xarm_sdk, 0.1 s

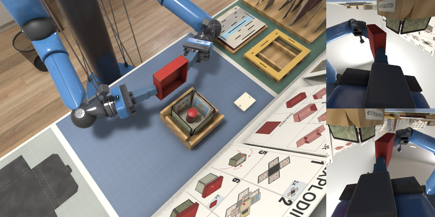R 479 -74 139, 35 94 6, -91 35 -23, 0. L 480 71 137, 31 -94 10, 92 33 22, 0. Base. Camera 759 -274 694, -34 29 -89, 67 75 -1
right.set_servo_cartesian([478.8, -74.1, 139.4, -75.3, 76.1, -6.1])
right.set_gripper_position(0)
left.set_servo_cartesian([480.2, 71.0, 136.7, 66.5, 76.1, -4.4])
left.set_gripper_position(0)
base.move(0.0, 0.0, 0.0)

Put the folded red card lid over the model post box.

right.set_servo_cartesian([496.4, -71.1, 149.0, -113.1, 86.9, -44.1])
left.set_servo_cartesian([497.3, 66.0, 143.8, 28.8, 86.9, -42.2])
left.set_gripper_position(1)
